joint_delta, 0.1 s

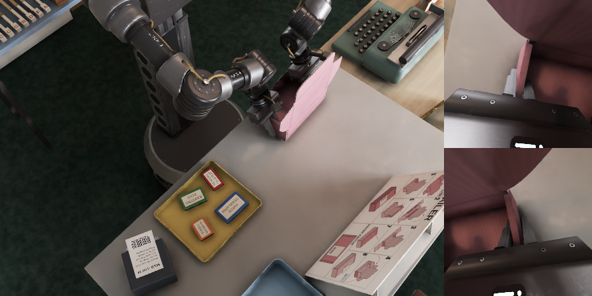R joints 73 8 -110 96 -66 -47 -6, 508 -57 22, 46 2 -89, 4 -100 0, 18. L joints 73 21 -112 106 -64 -49 -6, 496 153 21, 45 2 -89, 4 -100 0, 9. Torso joints 864. Camera 969 -687 1270, -38 32 -87, 72 69 -6

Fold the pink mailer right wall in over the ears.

R498499493511497466515514 L501503500503499499500491
